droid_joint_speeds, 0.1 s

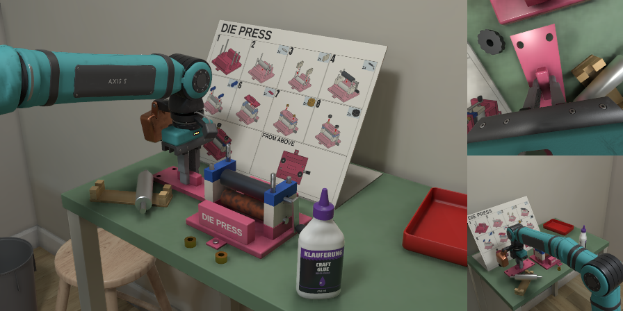R joints 17 7 95 0 78 -92, 697 -193 27, 0 0 -100, -97 26 0, 18. Camera -274 -767 578, 82 40 -41, 43 -90 -1

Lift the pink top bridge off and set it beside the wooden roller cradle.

[0.00, 0.00, 0.00, 0.00, 0.00, 0.00, 0.92]
